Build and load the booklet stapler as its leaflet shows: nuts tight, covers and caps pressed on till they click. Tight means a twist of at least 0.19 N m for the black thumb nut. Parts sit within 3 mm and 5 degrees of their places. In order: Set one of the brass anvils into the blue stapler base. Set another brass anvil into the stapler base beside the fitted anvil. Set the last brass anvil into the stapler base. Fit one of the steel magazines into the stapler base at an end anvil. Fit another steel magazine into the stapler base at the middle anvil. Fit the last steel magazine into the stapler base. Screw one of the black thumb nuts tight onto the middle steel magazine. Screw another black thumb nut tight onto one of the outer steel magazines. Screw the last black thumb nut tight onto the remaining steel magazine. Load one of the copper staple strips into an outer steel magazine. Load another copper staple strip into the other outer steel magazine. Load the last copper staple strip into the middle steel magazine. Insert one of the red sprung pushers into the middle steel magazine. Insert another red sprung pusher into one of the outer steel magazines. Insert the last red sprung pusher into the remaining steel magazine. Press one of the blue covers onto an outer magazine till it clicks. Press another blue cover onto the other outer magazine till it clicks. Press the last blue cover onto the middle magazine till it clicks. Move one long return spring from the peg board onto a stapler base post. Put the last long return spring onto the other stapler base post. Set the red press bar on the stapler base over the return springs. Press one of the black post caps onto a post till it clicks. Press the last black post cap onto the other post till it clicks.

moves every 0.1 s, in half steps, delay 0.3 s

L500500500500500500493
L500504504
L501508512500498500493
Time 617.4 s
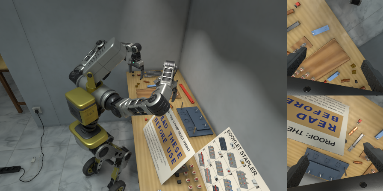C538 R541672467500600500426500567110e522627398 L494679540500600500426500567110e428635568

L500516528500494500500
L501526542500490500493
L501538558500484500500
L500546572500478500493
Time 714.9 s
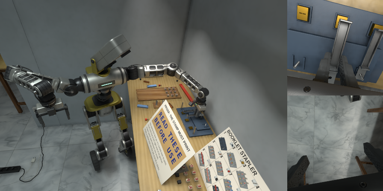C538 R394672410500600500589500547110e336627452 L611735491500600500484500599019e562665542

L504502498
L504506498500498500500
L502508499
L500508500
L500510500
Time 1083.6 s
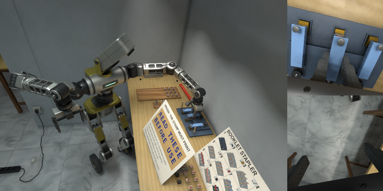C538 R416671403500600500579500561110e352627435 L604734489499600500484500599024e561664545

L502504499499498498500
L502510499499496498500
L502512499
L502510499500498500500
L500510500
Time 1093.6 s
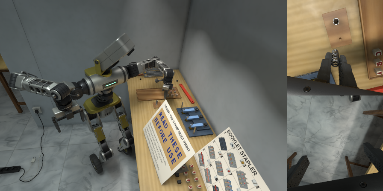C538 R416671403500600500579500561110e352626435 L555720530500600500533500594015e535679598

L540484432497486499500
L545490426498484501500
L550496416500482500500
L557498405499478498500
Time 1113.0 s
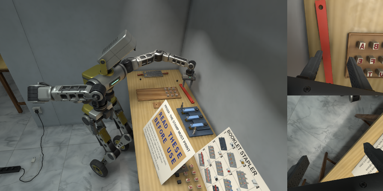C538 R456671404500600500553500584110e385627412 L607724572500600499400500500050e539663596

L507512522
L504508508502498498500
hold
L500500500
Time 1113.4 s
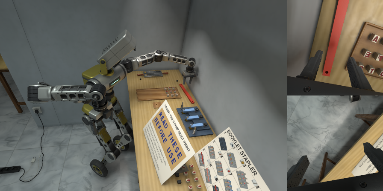C538 R456671404500600500553500585110e385627412 L610726585499600499403499477050e539664597

hold
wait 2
L500508494500500500493
L502520490
L504536482500502500496
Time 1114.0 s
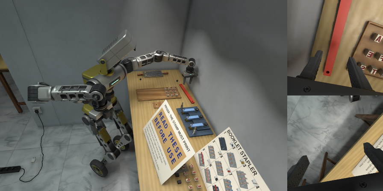C538 R456671404500600500553500585110e385627412 L610726585500600500403500477050e539665597

L507550478
L507558476
L507560478
L504556486
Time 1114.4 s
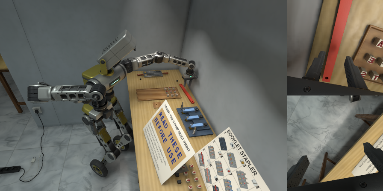C538 R456671404500600500553500585110e385627412 L611732582500600500403500477039e540666595

L502548492
L502534496
L500522498
L500510500
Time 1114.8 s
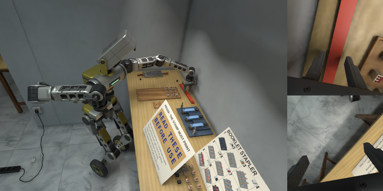C538 R456671404500600500553500585110e385627412 L612745578500600500403500477039e543672590

hold
hold
hold
L500500500500500502493
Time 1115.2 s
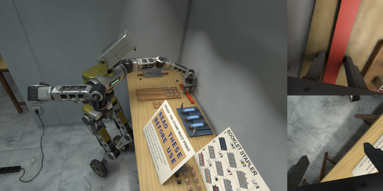C538 R456671404500600500553500585110e385627412 L612749578500600500403500477039e543674589

hold
L500500500500500500493
hold
L500500500500500500493
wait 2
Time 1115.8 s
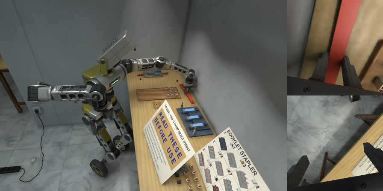C538 R456671404500600500553500585110e385627412 L612749578500600500403500477027e543674588

hold
L500500500500500500493
L500500500500500500504
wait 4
L500492500
L500482498e498486504
L498478488e498482504
L495478478e500486504
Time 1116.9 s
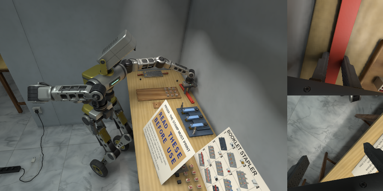C538 R456671404500600500553500585110e385627412 L612749578500600500403500477026e543674588

L491472460e500482504
L487464442e498478502
L482456422500502500500e502478496
L480450407e502474488
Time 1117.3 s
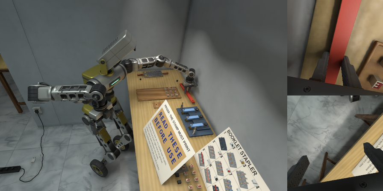C538 R456671404500600500553500585110e385627412 L611745575500600500403500477026e543672589

L479448397e509474476
L475450393498502500500e511474470
L475456391e513480462
L473464391500504502500e513484452
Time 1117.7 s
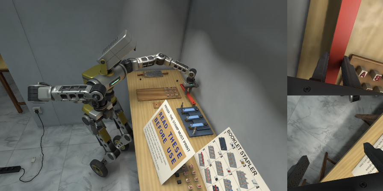C538 R456671404500600500553500584110e385627412 L608736559500600500402500478026e543666588

L471474391e513484444
L471478389500502500500e514486438
L473484387e512486428
L477486385498504500500
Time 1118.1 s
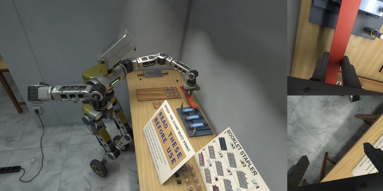C538 R456671404500600500553500585110e385627412 L602727535500600500402500480026e546662580

L485488388
L489492394500502500500
L492498412
L496500432
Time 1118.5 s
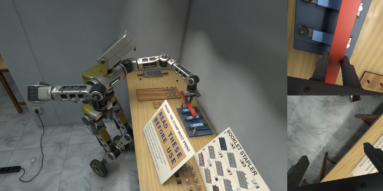C538 R456671404500600500553500585110e385626412 L596724510499600500402499482026e549659564

L497506458
L499508476
hold
L500500498
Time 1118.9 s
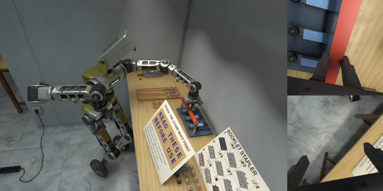C538 R456671403500600500553500585110e385627412 L594723490499600500402499482026e548661545

hold
hold
L500502500500502500500
L500504502
L500506502
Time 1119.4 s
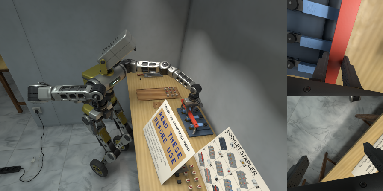C538 R456671404500600500553500585110e385627412 L594724487499600500402499482026e548663542

L500508500
L500508500
L500508500
L500506500
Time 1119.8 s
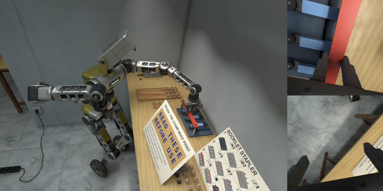C538 R456671404500600500553500585110e385627412 L594726487499600500401499483026e548663542

hold
hold
hold
L498504500
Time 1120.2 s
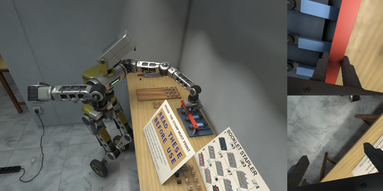C538 R456671404500600500553500585110e385627412 L594728487499600500401499483026e548664542

L498510500
L500518500
L500522500
L500518500
L498512500
